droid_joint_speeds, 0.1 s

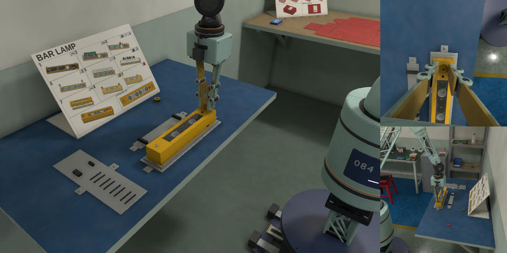R joints 63 29 126 0 25 121, 296 -530 874, 0 0 -100, 8 100 0, 24. Torso joints 47. Base. Camera 1060 -37 1408, -66 -49 -58, -60 80 0

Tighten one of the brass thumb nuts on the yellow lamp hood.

[0.00, 0.00, 0.00, 0.01, 0.00, 1.52, 1.00, 0.000, 0.000, 0.000, 0.00]
